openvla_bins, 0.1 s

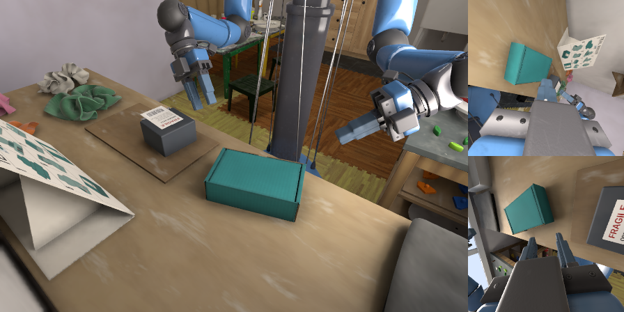R -78 -139 696, 33 93 14, -76 18 62, 40. L 215 -40 525, -84 43 32, -54 -68 -50, 0. Base. Camera 1286, 1 -77 -64

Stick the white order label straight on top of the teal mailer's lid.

109 120 138 125 139 128 109 125 128 127 123 140 122 1 128 128 128
